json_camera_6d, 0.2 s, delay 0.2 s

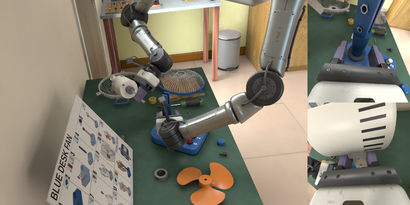R -74 -25 1200, -59 80 -7, -46 -26 85, 38. L 54 56 1195, -5 -31 95, 99 -11 1, 59. Base. Camera 812, -9 -83 -55
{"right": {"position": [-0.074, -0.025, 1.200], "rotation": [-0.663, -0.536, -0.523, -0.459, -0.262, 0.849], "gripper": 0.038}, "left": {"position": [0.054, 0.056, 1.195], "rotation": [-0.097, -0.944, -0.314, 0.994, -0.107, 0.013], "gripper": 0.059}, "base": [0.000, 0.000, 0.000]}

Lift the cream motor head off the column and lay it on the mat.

{"right": {"position": [-0.134, 0.016, 1.261], "rotation": [-0.878, -0.426, -0.218, -0.059, -0.356, 0.933], "gripper": 0.029}, "left": {"position": [0.054, 0.065, 1.167], "rotation": [-0.097, -0.944, -0.315, 0.994, -0.107, 0.013], "gripper": 0.059}, "base": [0.000, 0.000, 0.000]}
